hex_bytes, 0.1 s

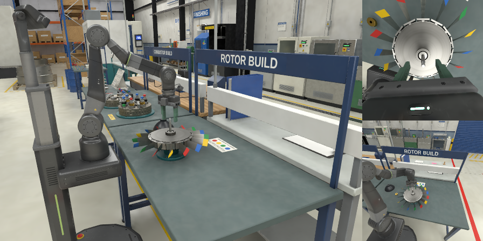R -69 389 1304, 1 100 0, 79 0 -62, 67. Base. Camera 593, -1 29 96, 100 3 0

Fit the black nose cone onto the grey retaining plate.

89B76276580C80679A6F3800800800
